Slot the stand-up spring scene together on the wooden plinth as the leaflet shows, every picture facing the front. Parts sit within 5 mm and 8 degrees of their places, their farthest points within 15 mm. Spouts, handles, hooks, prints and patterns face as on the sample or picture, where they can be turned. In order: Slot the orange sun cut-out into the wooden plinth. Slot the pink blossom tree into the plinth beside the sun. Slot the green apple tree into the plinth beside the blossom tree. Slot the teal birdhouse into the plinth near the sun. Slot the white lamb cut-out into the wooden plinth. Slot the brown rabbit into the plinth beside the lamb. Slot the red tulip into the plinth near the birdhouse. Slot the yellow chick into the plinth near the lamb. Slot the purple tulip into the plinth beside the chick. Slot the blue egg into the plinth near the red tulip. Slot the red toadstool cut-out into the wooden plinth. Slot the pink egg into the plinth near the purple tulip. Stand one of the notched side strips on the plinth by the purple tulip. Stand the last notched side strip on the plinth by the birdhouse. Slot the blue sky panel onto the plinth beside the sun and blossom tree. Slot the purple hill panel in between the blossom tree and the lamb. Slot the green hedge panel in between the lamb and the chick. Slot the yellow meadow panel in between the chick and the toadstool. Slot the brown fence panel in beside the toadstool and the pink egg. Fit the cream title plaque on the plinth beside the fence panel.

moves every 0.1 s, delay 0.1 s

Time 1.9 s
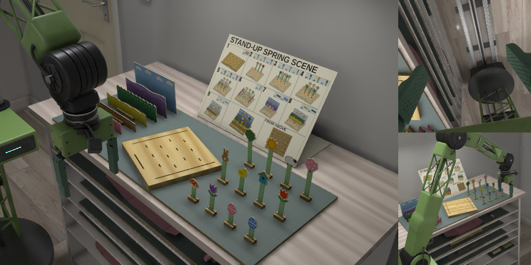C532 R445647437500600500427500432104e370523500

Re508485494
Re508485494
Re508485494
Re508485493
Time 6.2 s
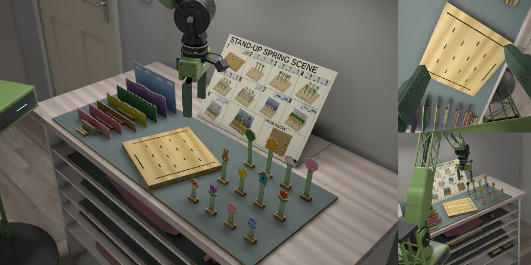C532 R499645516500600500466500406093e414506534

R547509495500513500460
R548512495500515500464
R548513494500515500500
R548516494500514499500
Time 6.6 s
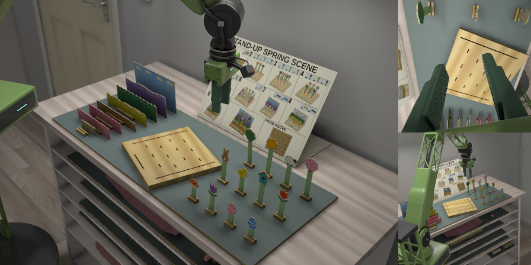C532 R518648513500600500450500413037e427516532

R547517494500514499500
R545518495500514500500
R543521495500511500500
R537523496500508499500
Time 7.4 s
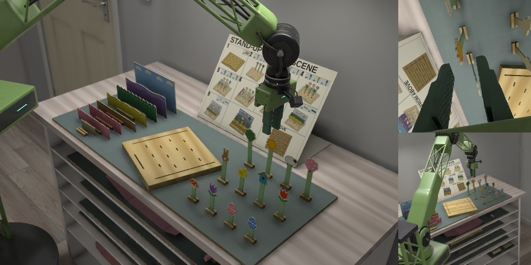C532 R550664509499600500428500431030e452543528

hold
hold
R499505499500501500500
R499513499
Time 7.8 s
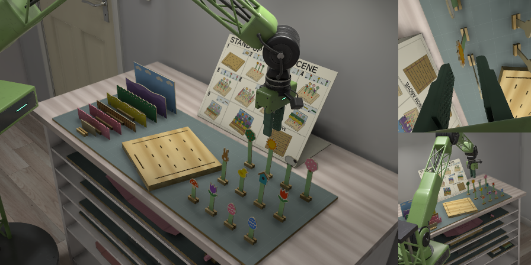C532 R550665509500600500428500431029e452543528

R500525499
R501534499
R500530500
R499520500
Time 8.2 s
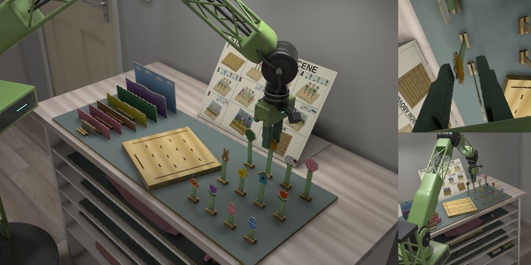C532 R550677508500600500427500431030e456549527

R500508500
hold
R500500500
R499500500500500500470
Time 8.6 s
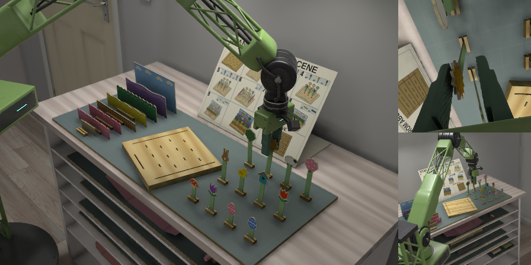C532 R550679508500600500427500431030e457550527

R500500500
hold
hold
hold
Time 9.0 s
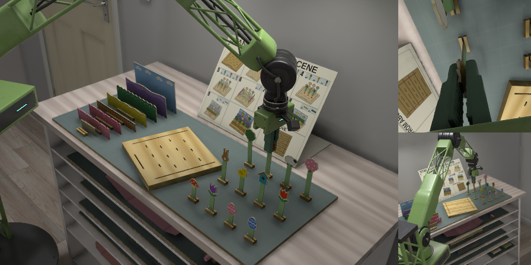C532 R550679508500600500427500431002e457550527

hold
hold
hold
hold
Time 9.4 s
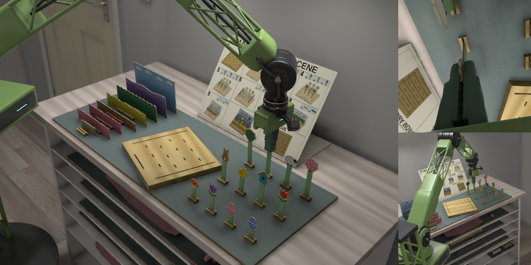C532 R550679508500600500427500431002e457550527

hold
R500490500
R500478500
R499462500
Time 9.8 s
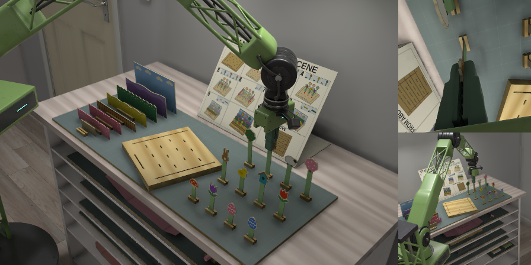C532 R550675508500600500427500431002e455548527

R500452500
R500446501
R498446502
R490450506
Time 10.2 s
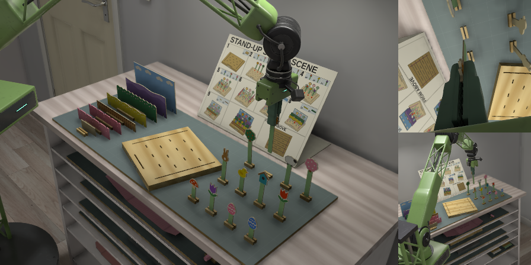C532 R549653509500600500427500431002e448538529

R481455511500501500500
R469470519500504500500
R459489526500506500500
R455505528500507500500
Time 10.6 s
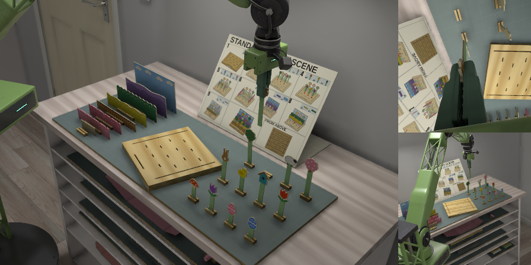C532 R539640515500600500425500434002e439527532

R454513528500508501500
R456520527500508501500
R457523527500507501500
R458525526501507500500
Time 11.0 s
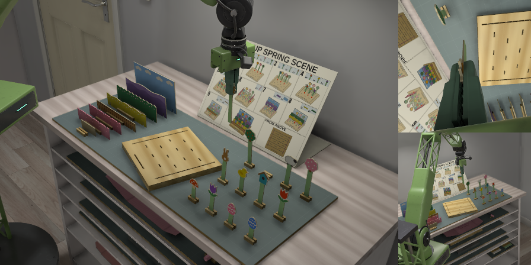C532 R518648529500600499417500444002e426514541

R458526525501508500500
R459527525500507501500
R460528525500506501500
R463530523500505501500
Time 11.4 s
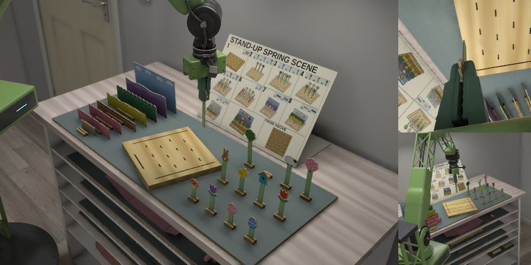C532 R502658539500600500412500452002e423511545

R467529520500504500500
R478526514
R488520507
R496511502
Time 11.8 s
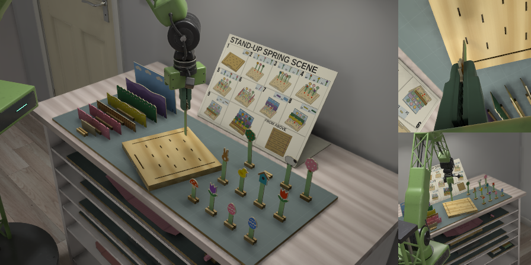C532 R490671547500600500410500457002e424512550

hold
R500500500
hold
hold
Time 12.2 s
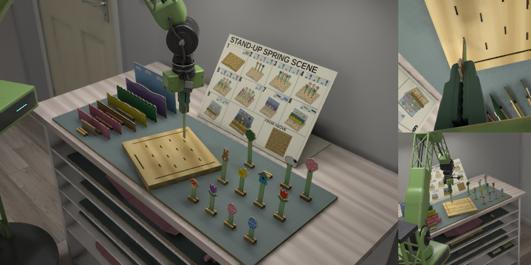C532 R490672547500600500410500456002e425512550

R501503500
R501507500
R500508500
R500505499
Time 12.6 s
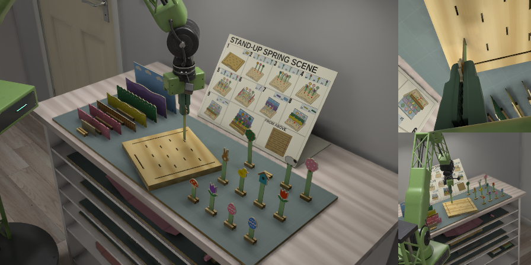C532 R490674547500600500410500456002e426513550

R500504499
R500506500
R501507501499500503500
R503507502498500505500
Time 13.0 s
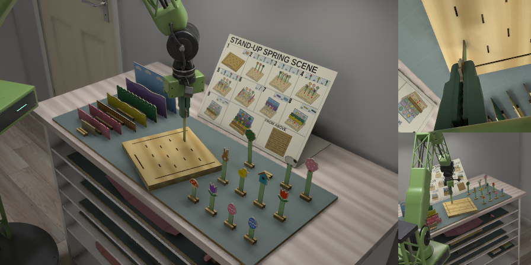C532 R490676547499600499410498456002e429515550

R503506501
hold
R500501500500500500500
hold
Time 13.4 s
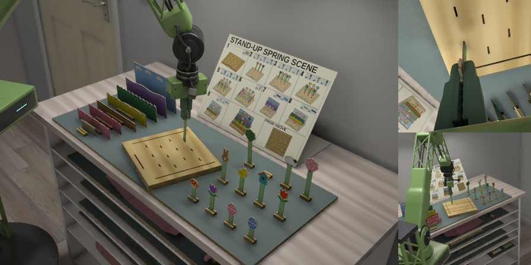C532 R491677547496600498410495456002e431517550

R500501500500500500510
hold
hold
hold
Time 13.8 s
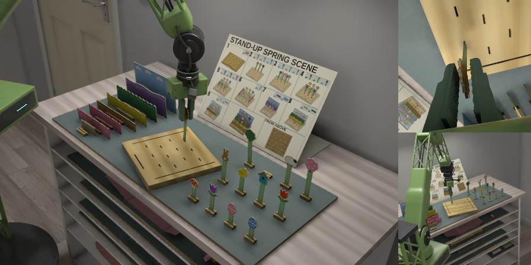C532 R491678547496600498410495456016e431517551

hold
hold
R500490500
R501480500
R501471500
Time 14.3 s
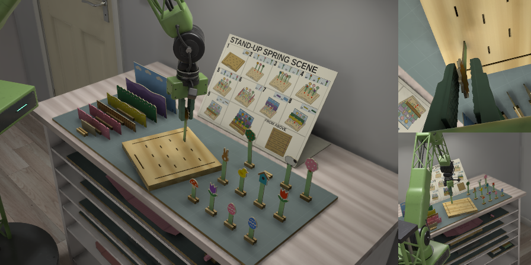C532 R491675547496600498410495456016e428515551

R504471499
R513475492
R524482483500499500514
R535489475500497500500
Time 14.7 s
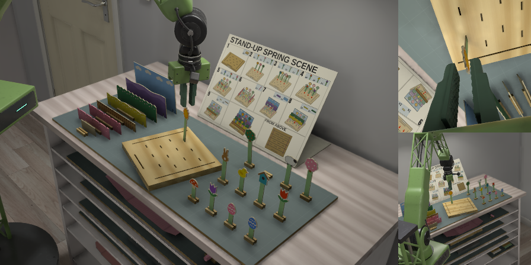C532 R493664546496600498410495456016e424511550

R540492470500496500500
R543495468500495499500
R543497468500495499500
R543498468500495499500
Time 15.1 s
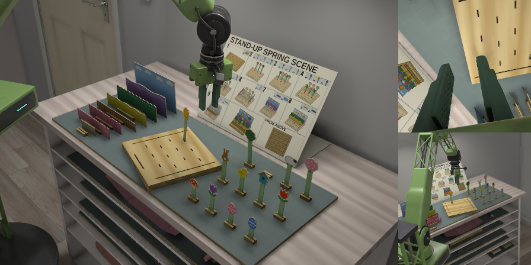C532 R512660531496600498413496450030e432519541

R543499468500494499500
R543499468501494498500
R543500468501494498500
R543500467500495499500
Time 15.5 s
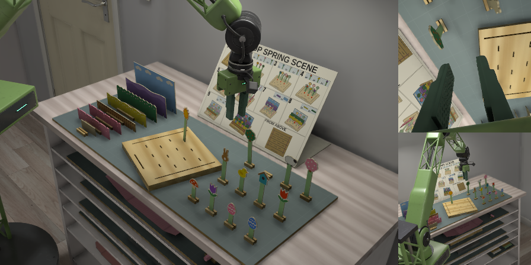C532 R530659517498600499418498443030e441529532

R543501468500495499500
R543501469500494499500
R542501468500494498500
R543503468500495498500
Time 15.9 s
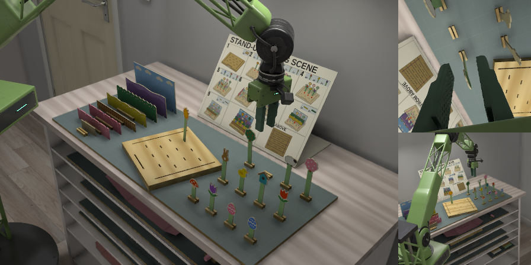C532 R546659505498600499422498437030e449540526

R542504468500495499500
R541507470500496499500
R538510473500497499500
R527511480
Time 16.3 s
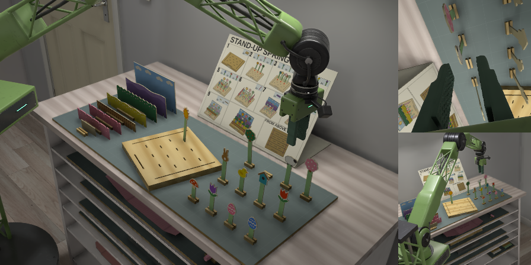C532 R566661489499600500427499432030e462563516

R516512488
R506507496
R502502499
hold
